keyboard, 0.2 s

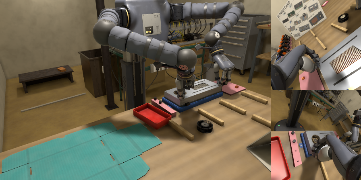R 178 395 757, 1 100 0, 25 0 97, 2, tips 15 38 124, 24 56 125, 5 53 124, -10 43 56, -22 42 51. L 398 396 887, 0 100 1, -40 -1 92, 3, tips 15 -37 124, 24 -53 125, 7 -57 125, -10 -43 56, -22 -42 50. Base. Camera 468, -2 43 90, 100 4 0

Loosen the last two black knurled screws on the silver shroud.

R> d1 q22 x2 L> q22 x3 thumb 1 -4 -2 index -1 3 -1 middle 0 2 -1
